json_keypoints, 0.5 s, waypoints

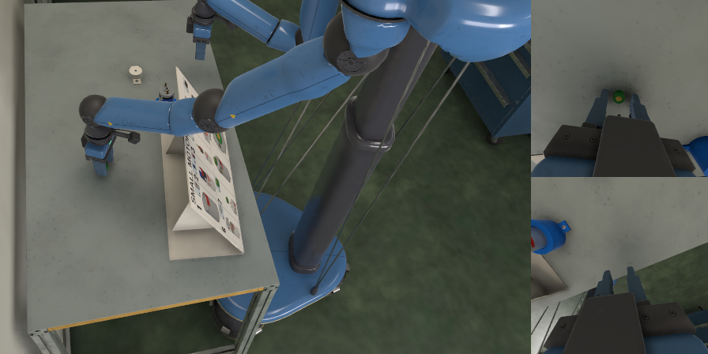R 353 -305 125, 1 0 -100, 0 -100 0, 28. L 583 76 19, 0 0 -100, -17 -98 0, 40. Base. Camera 328 896 1198, -13 -57 -81, -99 0 16
{"right": {"points": [352.1, -304.8, 244.8, 352.8, -280.7, 124.8, 352.8, -328.8, 124.8]}, "left": {"points": [583.2, 76.0, 138.8, 577.5, 46.2, 18.9, 588.0, 105.3, 18.7]}, "base": [0.0, 0.0, 0.000]}

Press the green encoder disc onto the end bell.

{"right": {"points": [351.9, -304.8, 244.8, 352.7, -280.6, 124.8, 352.6, -328.8, 124.8]}, "left": {"points": [582.5, 74.8, 136.2, 580.6, 65.7, 16.2, 584.2, 85.5, 16.3]}, "base": [0.1, 0.0, 0.000]}
